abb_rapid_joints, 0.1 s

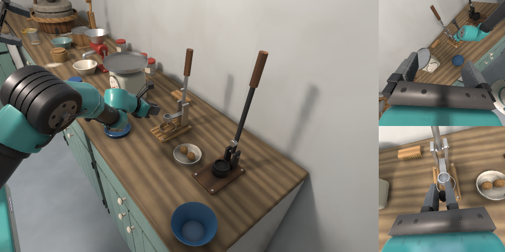R joints -25 51 100 -127 37 -51, 749 104 155, 84 6 -54, 7 -100 0, 17. L joints -19 -27 129 -23 18 143, 394 291 485, 86 -32 -39, -50 -60 -62, 94. Camera 361 -639 747, 48 61 -63, 81 -58 6
T_ROB_R: MoveAbsJ [-25.4,50.6,100.4,-127.0,36.9,-50.8], vmax, fine, tool0;
T_ROB_R: g_MoveTo 17.0;
T_ROB_L: MoveAbsJ [-18.9,-26.9,129.2,-23.4,17.8,142.8], vmax, fine, tool0;
T_ROB_L: g_MoveTo 94.0;

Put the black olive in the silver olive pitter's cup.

T_ROB_R: MoveAbsJ [-25.4,50.6,100.4,-127.0,36.9,-50.7], vmax, fine, tool0;
T_ROB_R: g_MoveTo 14.3;
